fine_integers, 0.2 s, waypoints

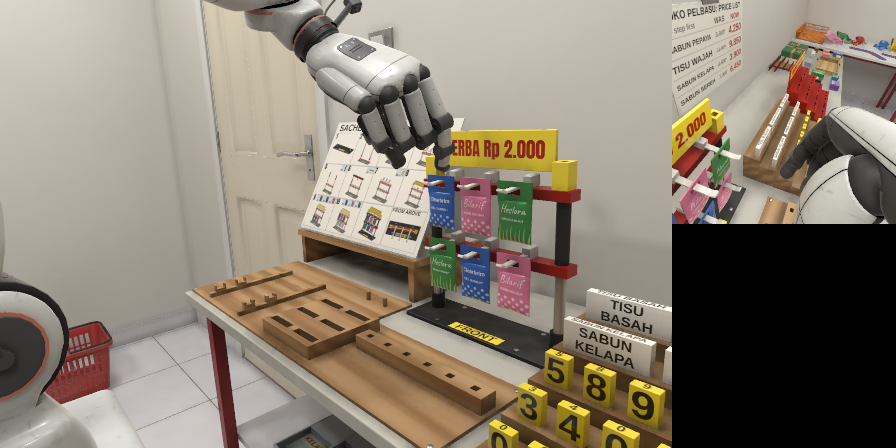R 577 -41 310, 42 0 -91, -1 -100 0, 38, tips 22 25 176, 22 108 178, 9 62 105, -14 57 94, -30 55 84. Base. Camera 89 -515 376, 57 79 -22, 80 -60 -7
57682,-4094,30970,30658,-84,6787,3838,2184,2523,17642,2159,10769,17786,897,6214,10512,-1411,5713,9362,-3029,5538,8448,0,0,0

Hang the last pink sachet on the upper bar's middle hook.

done
